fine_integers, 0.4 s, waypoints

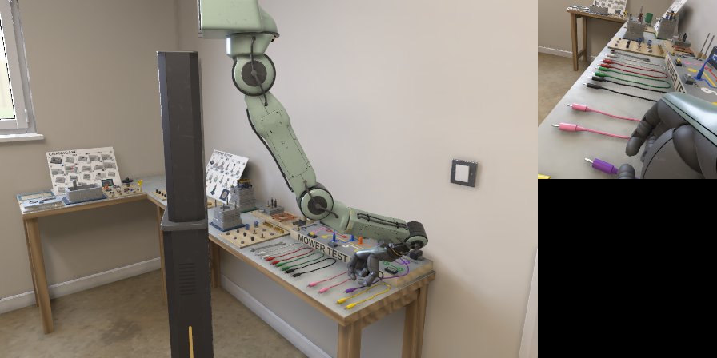R 434 41 17, -41 -11 -91, -27 96 0, 4, tips 22 39 129, 24 73 131, 8 52 89, -14 48 80. Base. Camera -58 -1091 671, 16 96 -23, 99 -16 0
43368,4097,1704,3638,-26817,798,423,2246,3945,12864,2380,7331,13064,830,5226,8943,-1353,4825,7991,0,0,0

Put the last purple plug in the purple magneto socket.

43351,3977,-1199,3754,-26805,822,392,2246,3915,12921,2444,7329,13037,828,5288,8879,-1351,4826,8002,4,0,0
